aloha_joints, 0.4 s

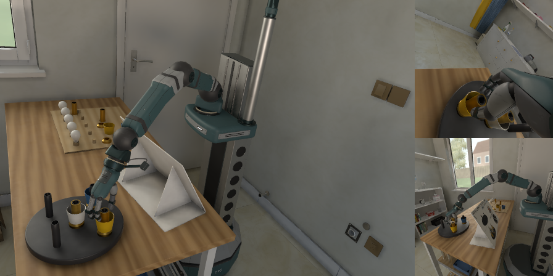R joints -34 60 61 22 0, 674 429 114, 0 0 -100, 83 56 0, 43, tips 15 18 125, 21 76 126, 4 76 125. Torso joints 614. Base. Camera 869 1206 796, -51 -74 -44, -85 50 14
[-0.590, 1.049, 1.066, 0.382, -0.003, 0.45, 0.015, 0.018, 0.125, 0.021, 0.076, 0.126, 0.004, 0.076, 0.125, 0.614, 0.000, 0.000, 0.000]

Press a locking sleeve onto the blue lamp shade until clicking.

[-0.588, 1.023, 1.076, 0.398, -0.005, 0.45, 0.015, 0.017, 0.125, 0.021, 0.076, 0.126, 0.004, 0.076, 0.125, 0.614, 0.000, 0.000, 0.000]
